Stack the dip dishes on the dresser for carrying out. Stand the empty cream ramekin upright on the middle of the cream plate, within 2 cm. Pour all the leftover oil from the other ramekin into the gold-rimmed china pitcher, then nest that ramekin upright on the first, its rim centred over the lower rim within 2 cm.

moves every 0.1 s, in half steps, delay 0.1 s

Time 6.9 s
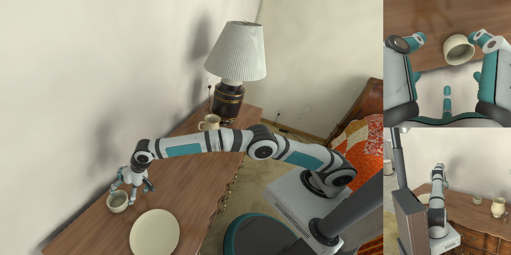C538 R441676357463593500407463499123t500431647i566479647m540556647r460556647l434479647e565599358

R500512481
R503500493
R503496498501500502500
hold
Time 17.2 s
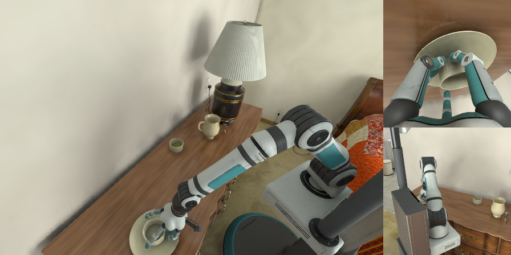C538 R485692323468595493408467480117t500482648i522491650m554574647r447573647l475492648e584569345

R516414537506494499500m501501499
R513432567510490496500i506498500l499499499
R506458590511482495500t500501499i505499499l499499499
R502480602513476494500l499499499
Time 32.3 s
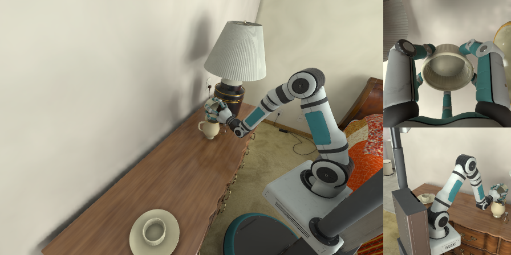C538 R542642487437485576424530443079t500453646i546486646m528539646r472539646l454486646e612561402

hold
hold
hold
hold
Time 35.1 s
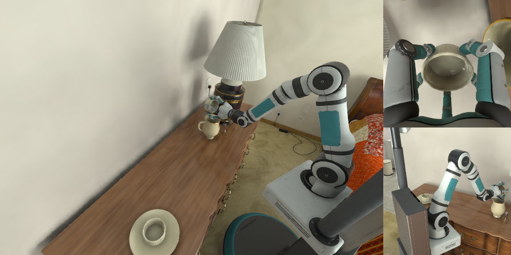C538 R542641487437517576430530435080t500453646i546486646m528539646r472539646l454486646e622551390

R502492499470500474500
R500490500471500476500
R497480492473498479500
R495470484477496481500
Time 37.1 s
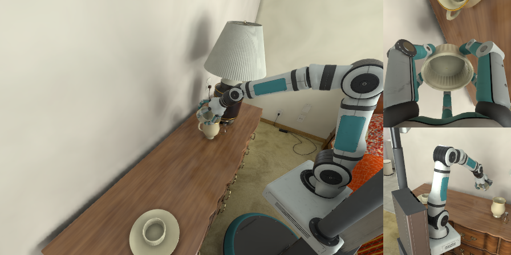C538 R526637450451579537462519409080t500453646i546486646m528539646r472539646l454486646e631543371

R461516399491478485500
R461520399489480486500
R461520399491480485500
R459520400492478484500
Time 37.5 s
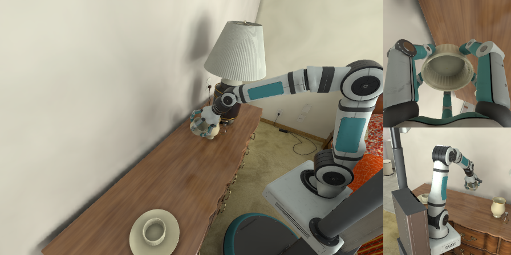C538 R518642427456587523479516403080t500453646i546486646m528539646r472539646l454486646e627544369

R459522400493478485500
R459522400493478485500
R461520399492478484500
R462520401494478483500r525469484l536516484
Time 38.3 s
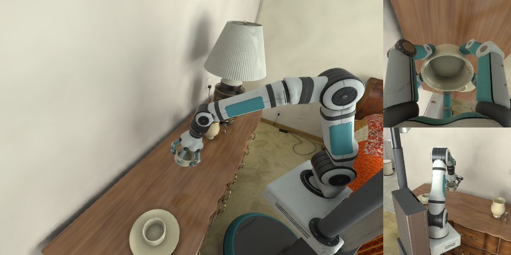C538 R500652384476597504513508401080t500453646i546486646m528539646r472539646l454487646e607551365

R461520399497480483500
R459520400498480485500
R459522400500482486500
R461522399500482488500
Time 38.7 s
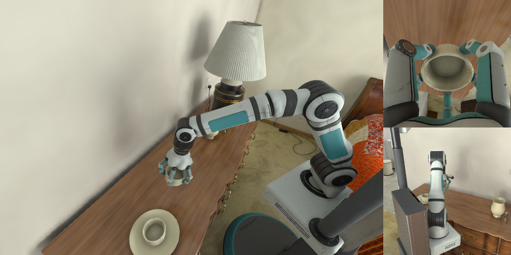C538 R491658362489599500529504404080t500453646i546486646m528539646r472539646l454487646e594559359

R461522399500482488500
R462524401499484491500
R463530403500486493500t500523493i467516486
R467538410501486497500
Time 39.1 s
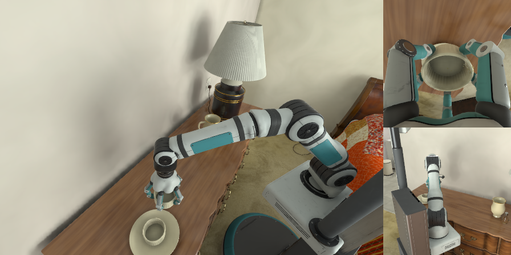C538 R482663340498600500541501409080t500453646i546486646m528539646r472539646l454487646e581572351

R471548419500488500500
R479548440498490501500
R488544465
R496528486
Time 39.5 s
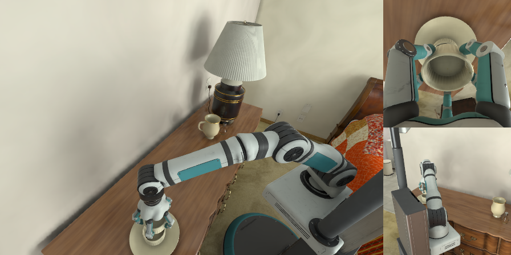C538 R475674322500600500550500413080t500453646i546486646m528539646r472539646l454487646e573585342

hold
hold
hold
hold
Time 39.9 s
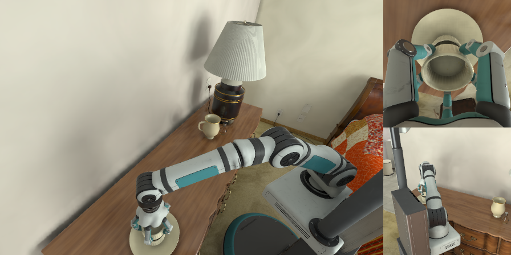C538 R474678321500600500550500413080t500453646i546486646m528539646r472539646l454487646e571588342

hold
hold
hold
hold
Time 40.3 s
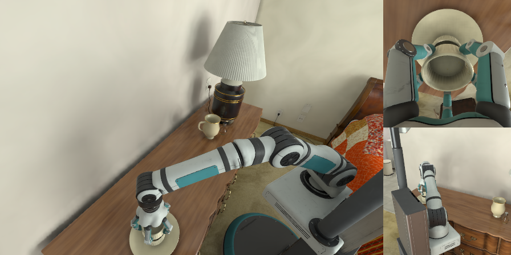C538 R474678321500600500550500413080t500453646i546486646m528539646r472539646l454487646e571588342

R499508503
R498518504
R499522503
R501516502
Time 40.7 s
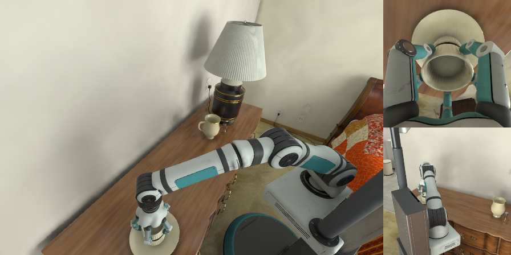C538 R474680321500600500550500413080t500453646i546486646m528539646r472539646l454487646e571589342

R503512501
R503508501
R504506500502500499500
hold
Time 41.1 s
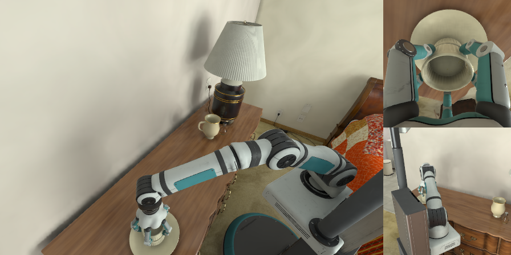C538 R473683321499600500550500413080t500453646i546486646m528539646r472539646l454487646e570591342

hold
hold
hold
hold
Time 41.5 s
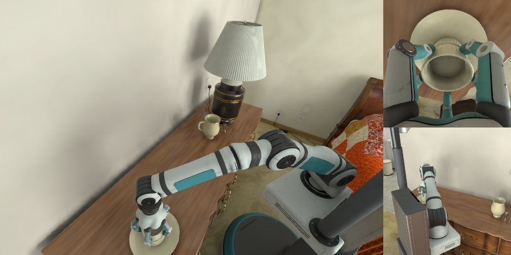C538 R473683321500600500550500413080t500453646i546486646m528539646r472539646l454487646e570591341

Rt500522494i468514487m476471486r523470485l535514485
R504504500t500511498i484508496m488485496r512484495l518508495
R504500500t500499500i500500501m500500501r500500501l500500501
Ri501500500l499500500
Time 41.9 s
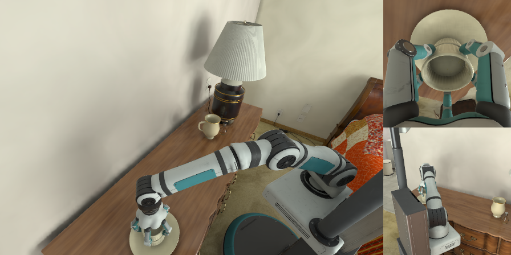C538 R473683321500600500550500413080t500452646i546486646m528540646r472539646l454486646e570591341

R503500501m500500499r500501500
Rt500500499i500500499m500500499
Rt500499500i501500500m500501500r500500499l499500500
R504498500t500495500i505499500m503504500r497503500l495498500
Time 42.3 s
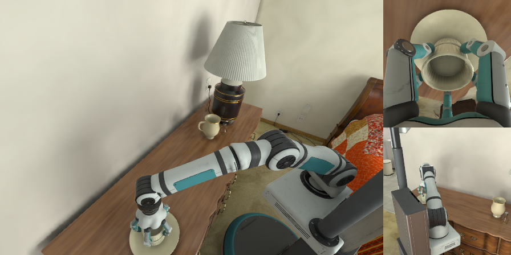C538 R473683321500600500550500413085t500451646i548485646m529541646r471541647l452486646e570591341

R504494500t500490501i509497500m506507500r494507500l491496500
R503478501t500489501i511496500m507509500r492510500l489495500
R503458501t500488500i511495500m507509500r493510500l489496500
R506434501t500489500i510496500m507509500r493509500l490496500
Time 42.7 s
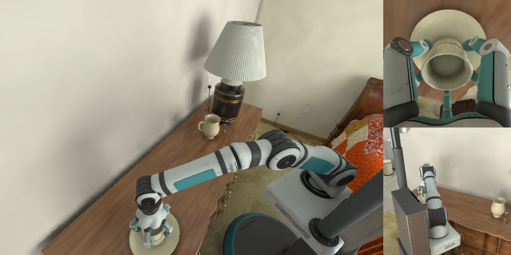C538 R474681321500600500550500413100t500442647i555483646m534547647r466547647l445483647e570590341

R511416503t500489500i511496500m507509500r494508500l490496500
R521414503t500489500i511496500m507509500r493509500l489496500
R529422505
R529438505
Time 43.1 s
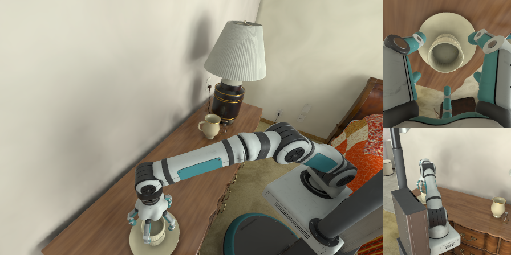C538 R475665322500600500550500413127t500428647i568478647m542558647r458557647l433478647e574583342

R522458505
R511480503
R506494501
R503498501
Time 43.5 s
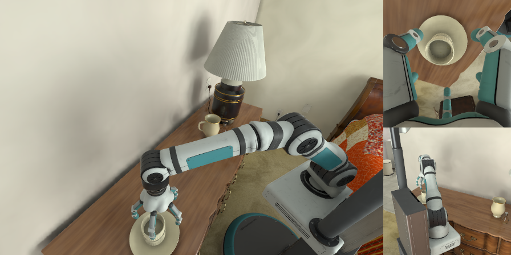C538 R480656322500600500550501413135t500424647i572477647m544561647r455561647l428476647e579576343

hold
hold
hold
hold
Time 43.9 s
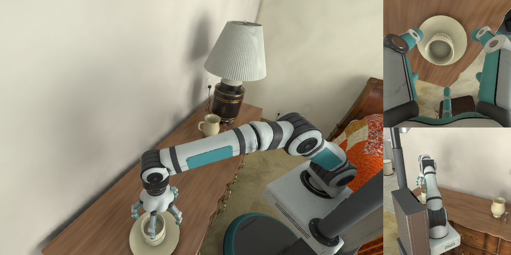C538 R480656323500600500550500413135t500424647i572477647m544561647r455561647l428476647e579576343

hold
hold
hold
hold
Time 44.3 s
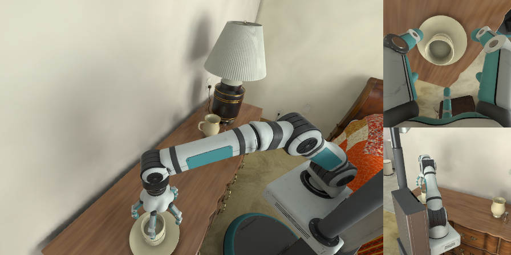C538 R480656323500600501550500413135t500424647i572477647m544561647r455561647l428476647e579576343

hold
hold
hold
hold
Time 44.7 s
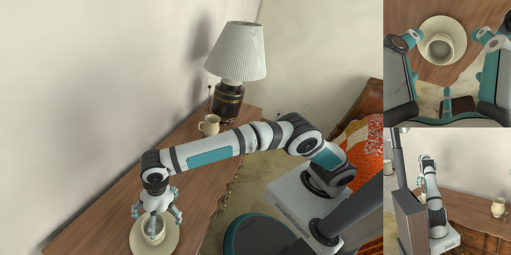C538 R480656323500600500550500413135t500424647i572477647m544561647r455561647l428476647e579576343

hold
hold
hold
hold
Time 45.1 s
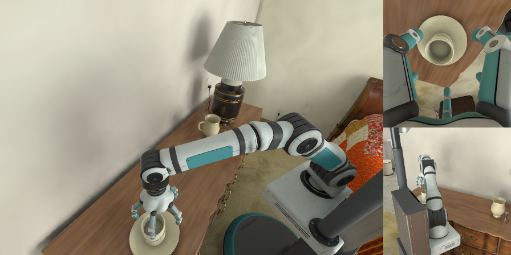C538 R480656323500600501550500413135t500424647i572477647m544561647r455561647l428476647e579576343

done
